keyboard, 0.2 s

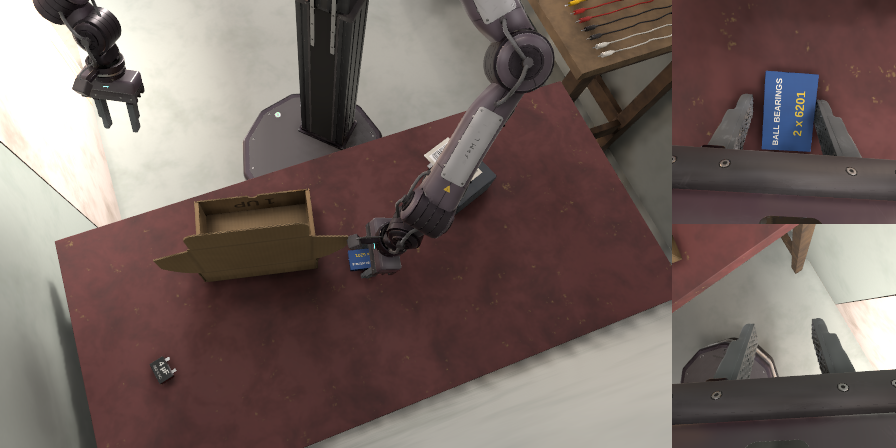R -418 997 588, -5 93 -37, -99 0 13, 50. L 104 1138 335, -31 95 -3, -11 0 99, 56. Base. Camera 1975, 3 94 35, 100 -3 0

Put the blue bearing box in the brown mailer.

L> x3
